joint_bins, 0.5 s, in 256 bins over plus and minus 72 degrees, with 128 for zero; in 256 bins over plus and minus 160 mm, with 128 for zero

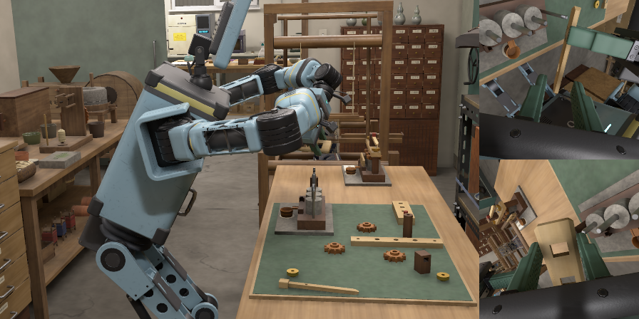R joints 129 41 -89 123 -97 51 -62, 475 -22 259, 35 61 -71, -35 -61 -71, 43. L joints 134 36 -94 94 144 -74 25, 451 49 296, -35 -61 -71, -35 -62 70, 31. Torso joints 400. Base. Camera 254 -1863 671, -1 97 -24, 100 1 -3

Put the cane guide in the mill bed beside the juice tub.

128 128 128 128 128 128 128 77 124 125 127 134 124 137 131 71 128 128 128 128
